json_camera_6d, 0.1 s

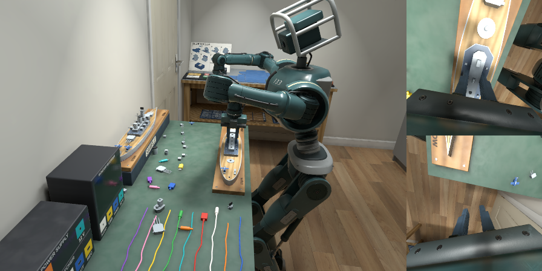R 82 -220 1695, -2 91 42, -95 12 -29, 25. L 131 21 1361, -3 91 42, 99 8 -10, 24. Base. Camera 655, 3 -91 -42
{"right": {"position": [0.082, -0.220, 1.695], "rotation": [0.309, 0.404, -0.861, -0.951, 0.116, -0.287], "gripper": 0.025}, "left": {"position": [0.131, 0.021, 1.361], "rotation": [0.122, -0.416, 0.901, 0.992, 0.082, -0.096], "gripper": 0.024}, "base": [0.000, 0.000, 0.000]}

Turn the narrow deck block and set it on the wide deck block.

{"right": {"position": [0.082, -0.220, 1.695], "rotation": [0.309, 0.404, -0.861, -0.951, 0.116, -0.287], "gripper": 0.025}, "left": {"position": [0.131, 0.025, 1.362], "rotation": [0.123, -0.415, 0.901, 0.992, 0.084, -0.097], "gripper": 0.020}, "base": [0.000, 0.000, 0.000]}
